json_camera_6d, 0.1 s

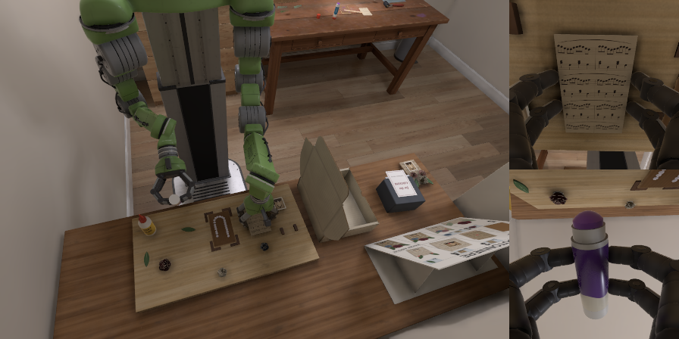R -240 106 818, 23 95 -19, 96 -19 20, 24, tips 18 -22 129, 18 18 130, -18 19 129, -18 -20 129. L 7 167 934, -6 57 82, -96 20 -20, 71, tips 18 43 147, 18 -44 146, -18 -43 146, -18 44 146. Base. Camera 899, 6 -57 -82
{"right": {"position": [-0.240, 0.106, 0.818], "rotation": [-0.152, 0.232, 0.961, 0.962, -0.189, 0.197], "gripper": 0.024, "thumb": [0.018, -0.022, 0.129], "index": [0.018, 0.018, 0.130], "middle": [-0.018, 0.019, 0.129], "ring": [-0.018, -0.020, 0.129]}, "left": {"position": [0.007, 0.167, 0.934], "rotation": [0.281, 0.799, -0.532, -0.958, 0.201, -0.204], "gripper": 0.071, "thumb": [0.018, 0.043, 0.147], "index": [0.018, -0.044, 0.146], "middle": [-0.018, -0.043, 0.146], "ring": [-0.018, 0.044, 0.146]}, "base": [0.000, 0.000, 0.000]}

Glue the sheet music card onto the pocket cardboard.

{"right": {"position": [-0.240, 0.106, 0.818], "rotation": [-0.152, 0.232, 0.961, 0.962, -0.189, 0.198], "gripper": 0.009, "thumb": [0.018, -0.016, 0.127], "index": [0.018, 0.006, 0.124], "middle": [-0.018, 0.005, 0.122], "ring": [-0.018, -0.005, 0.121]}, "left": {"position": [0.005, 0.165, 0.930], "rotation": [0.282, 0.798, -0.533, -0.958, 0.200, -0.206], "gripper": 0.056, "thumb": [0.018, 0.042, 0.146], "index": [0.018, -0.040, 0.146], "middle": [-0.018, -0.040, 0.147], "ring": [-0.018, 0.041, 0.146]}, "base": [0.000, 0.000, 0.000]}
